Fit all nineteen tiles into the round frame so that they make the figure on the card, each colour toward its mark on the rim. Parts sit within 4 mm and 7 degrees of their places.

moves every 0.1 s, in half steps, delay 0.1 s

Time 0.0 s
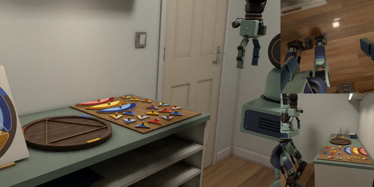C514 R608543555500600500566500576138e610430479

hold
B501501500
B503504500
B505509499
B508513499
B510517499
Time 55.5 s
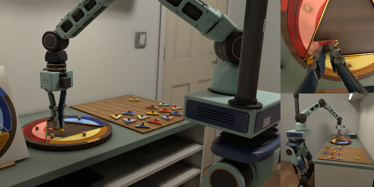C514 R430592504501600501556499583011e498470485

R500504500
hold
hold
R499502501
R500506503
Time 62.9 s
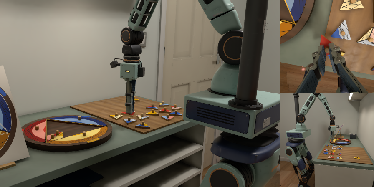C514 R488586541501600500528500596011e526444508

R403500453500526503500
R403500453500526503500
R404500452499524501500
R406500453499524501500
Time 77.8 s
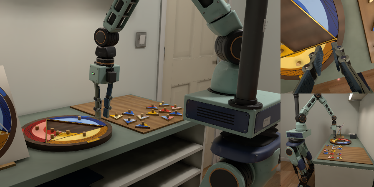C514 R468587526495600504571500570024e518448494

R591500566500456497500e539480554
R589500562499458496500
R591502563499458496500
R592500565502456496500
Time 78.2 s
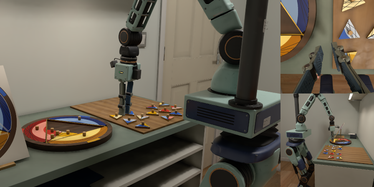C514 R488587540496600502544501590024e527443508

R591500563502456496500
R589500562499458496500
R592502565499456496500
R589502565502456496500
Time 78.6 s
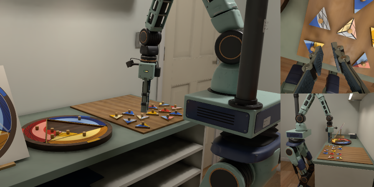C514 R509587554497600500513500599024e538441519

R585502560502460496500
R574504551502466496500
R559508541501472499500
R534512526501484499500
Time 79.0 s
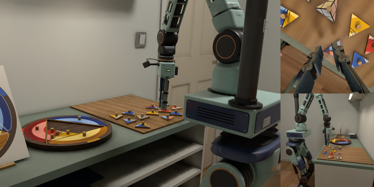C514 R527588567499600499482501598024e547441529

R518514514
R505510506
R501502501501500499500
hold
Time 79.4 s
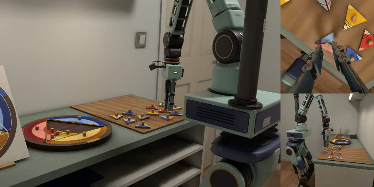C514 R532590570500600500475500597024e549442533

hold
R499510499
R497522497
R497530497
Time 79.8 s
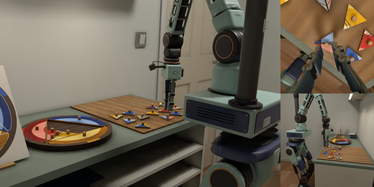C514 R532592570500600500475500597024e547443534

R500532500
R500524500
R500516500
hold
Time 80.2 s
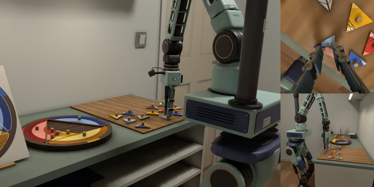C514 R532598570500600500475500597024e545446539

hold
hold
R500500500500500500483
hold
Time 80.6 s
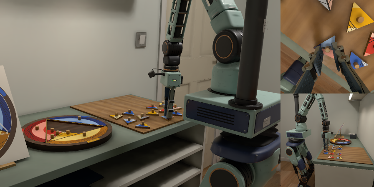C514 R532598570500600500475500597024e545447539

hold
hold
hold
hold
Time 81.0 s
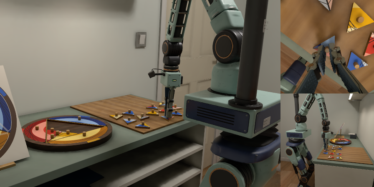C514 R532598570500600500475500597010e545447539

R500500500500500500496
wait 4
R499486501
R494470500500502500500
R476456492500512500500
R451450485500524500500
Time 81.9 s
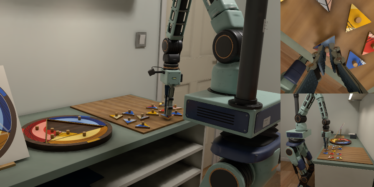C514 R531594570500600500477500597010e546443534

R423460478500540500500
R402478473499554499500
R392492471497560500500e435514459
R394500470499560501500e435518462
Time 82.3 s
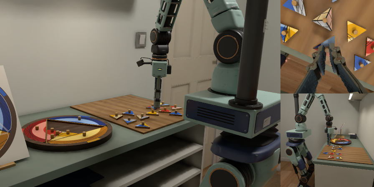C514 R513586565501600500510500599010e536443523

R394500470501562501500
R395500471501562501500
R394500470500560503500
R395500471499560501500
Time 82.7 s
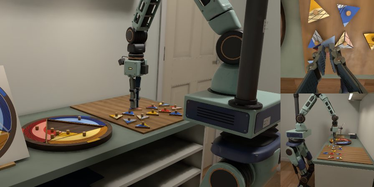C514 R492586559501600500550499587010e525447516

R394500470499562501500
R394500470500562503500
R395500471501560501500
R395500471501560501500
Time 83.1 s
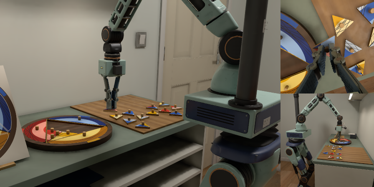C514 R466586552501600500587500550010e509457506

R394500470499562501500
R395500471499562501500
R395500471501560501500
R394502470501562501500e453570470
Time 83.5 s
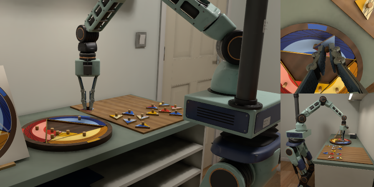C514 R446586547501600499599499511010e501466501

R395506471500560503500
R401510474500558503500
R419520479500546503500
R441530483500532503500
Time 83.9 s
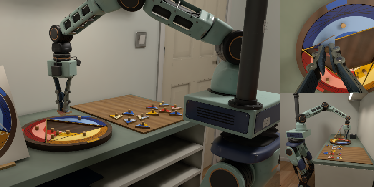C514 R420588540501600500592499462010e489488497

R466528493500516503500
R487522501
R497512503
hold
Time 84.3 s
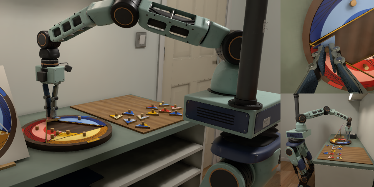C514 R414594539500600500588500452010e487494499

hold
hold
R503504500500502500500
R504508502
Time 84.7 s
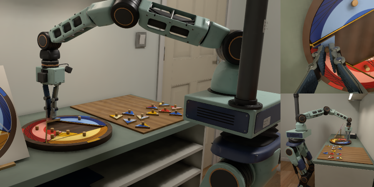C514 R414594539500600500588500452010e487494498

R503510500
R501512501
R497510503
R496508504
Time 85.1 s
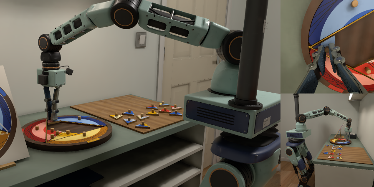C514 R414596539500600500588500452010e487495499

R497504503
R499502501
hold
hold
R500500500500500500513
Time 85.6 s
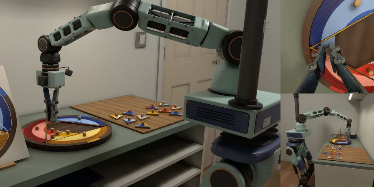C514 R414597539500600500588500452010e486496499

hold
hold
hold
R500492500
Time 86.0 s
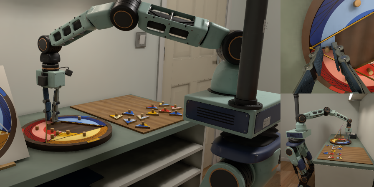C514 R414597539500600500588500452023e486496499

R501480501
R515466511
R538458527500502500500
R563462545500504500500
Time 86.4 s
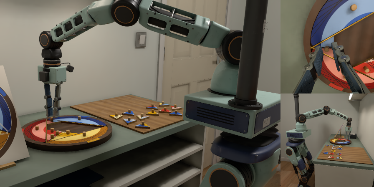C514 R418591542500600500587500451023e489489499

R580478557500504500500e524442502
R586492562500504500500
R589498565500506497500
R589498565500506497500
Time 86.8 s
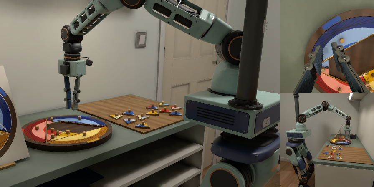C514 R434587553499600500586501449023e493479500

R588500563501506499500
R588500563501506499500
R589500565
R589500565499504499500
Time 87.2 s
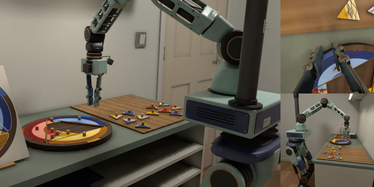C514 R454587567499600500584501445023e499471506

R588500563500506500500e520482533
R589500562501506499500
R591500563501506499500
R589502565499506499500
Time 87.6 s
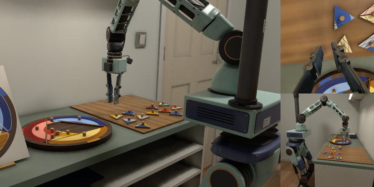C514 R474587581499600500581501442023e504466514

R589500565499506499500
R589500565501506499500
R588500563501504499500
R588500563501504499500
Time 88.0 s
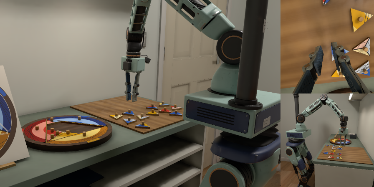C514 R494587595500600500579500438023e510464525

R586500562500506500500
R580504554500506500500
R566508548e515514537
R547510533501502499500
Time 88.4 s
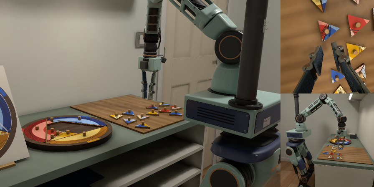C514 R512588608499600500576500435023e517464537

R525512518
R511510509
R503506503
R500502500
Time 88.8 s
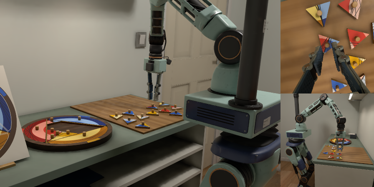C514 R518590612500600500576500435023e518467541

hold
hold
R499510499
R499520499
R499530501
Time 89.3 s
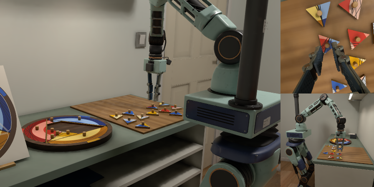C514 R517591612500600500576500435023e518467541

R499532501
R500524500
R500514500
hold
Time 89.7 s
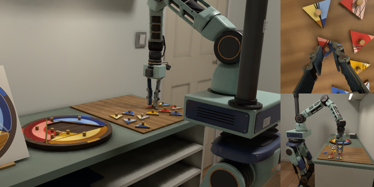C514 R517597612500600500576500435023e517470544

R500502500
R500500500500500500483
hold
hold
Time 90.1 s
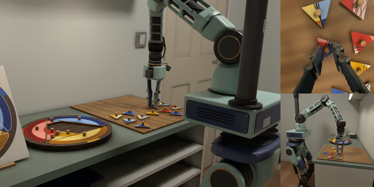C514 R517598612500600500576500435021e516471544

hold
hold
hold
R500500500500500500496
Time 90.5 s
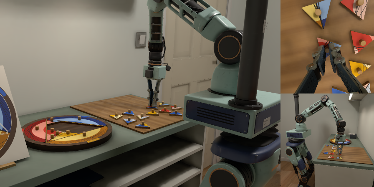C514 R517598612500600500576500435010e516471544

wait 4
R499486499
R496470496
R478454482500490500500
R459448464499476499500
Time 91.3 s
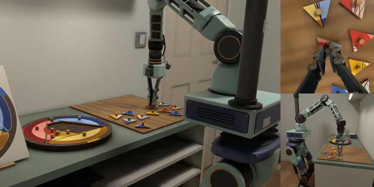C514 R517595611500600500576500435010e517469542

R439460448499462499500
R422480436500450500500
R415494431500446500500
R414498427499446499500
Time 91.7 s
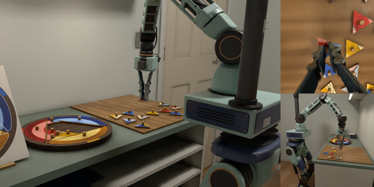C514 R501587599500600500593500463010e515461530

R414500427500446500500
R414500430499444501500e482496460
R415500428499444501500
R414500427499446501500
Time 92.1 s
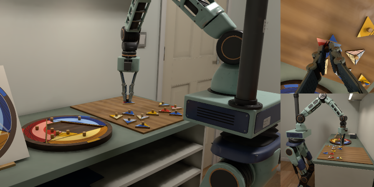C514 R482586583500600500600500505010e511460521

R414500430500446500500
R414500430500446500500
R414502427499444501500
R415500428499444501500
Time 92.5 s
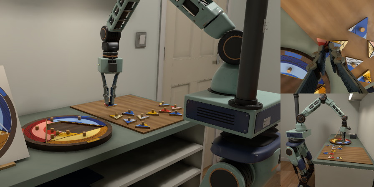C514 R465586569500600500591500541010e508461516

R417498430500446503500
R415500428501446501500
R414500427500444500500
R413500428499444501500
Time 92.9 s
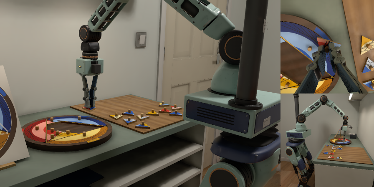C514 R447586554500600500566500575010e504465511

R415504431499446501500
R422510433500450503500e467542476
R435520443500460503500e467546479
R451528458501472501500e475542490
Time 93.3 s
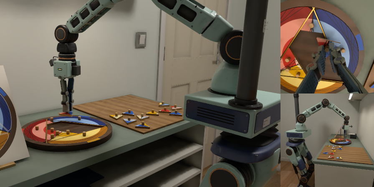C514 R426588537500600499526501596010e495476505

R473530479501484501500
R489524491
R499512499499500501500
hold
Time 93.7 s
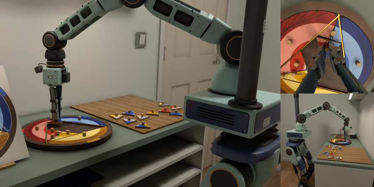C514 R420593533500600500516500599010e493480505

hold
hold
R500496500500504500500
R501492501500508500500
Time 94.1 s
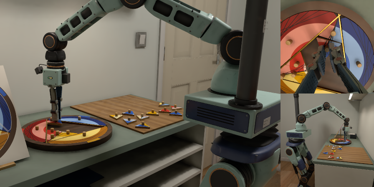C514 R421594533500600499517501599010e493481506

R501494501500510500500
R501498501500510500500
hold
hold
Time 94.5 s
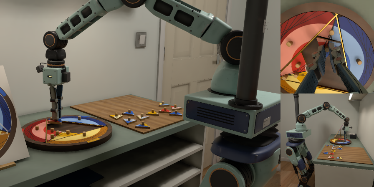C514 R421593533500600500523501597010e493480505

R501504499501500501500
R501508499
R500510500
R499512501
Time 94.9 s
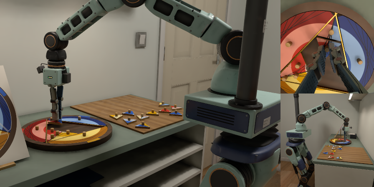C514 R421593533499600500524500597010e493480505

R499512501
R497508500
hold
R499502501
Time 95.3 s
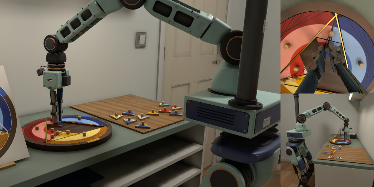C514 R421596533499600500524500597010e492481505

hold
hold
hold
R500502500500500500513
hold
